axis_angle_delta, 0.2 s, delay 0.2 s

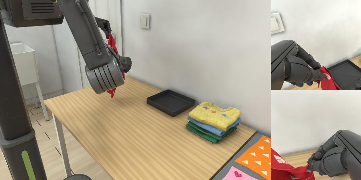R 439 -12 1001, 40 65 -64, 87 -48 6, 0, tips 12 36 105, 17 43 106, 4 39 106, -10 38 103, -23 40 92. L 437 101 1151, 6 -59 -80, -97 15 -18, 0, tips 13 -36 105, 17 -45 106, 3 -37 104, -11 -38 102, -23 -40 92. Base. Camera -179 -772 1311, 62 67 -42, 73 -68 -1

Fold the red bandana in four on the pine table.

right position: 0.0 0.0 0.0; rotation: 0.30 -0.05 0.95 0.1; thumb: 0.4 2.8 -1.4; index: -0.1 -1.5 -0.7; middle: 0.0 -0.8 -0.4; ring: 0.0 0.1 0.0; little: 0.0 0.0 0.0
left position: 0.0 0.0 0.0; rotation: 0.77 0.63 0.12 0.1; gripper: 0.0; thumb: 0.3 -3.0 -1.5; index: -0.1 1.7 -0.8; middle: 0.2 0.6 -0.4; ring: 0.0 0.0 0.0; little: 0.0 -0.1 0.0
base: 0.0 0.0 0.0
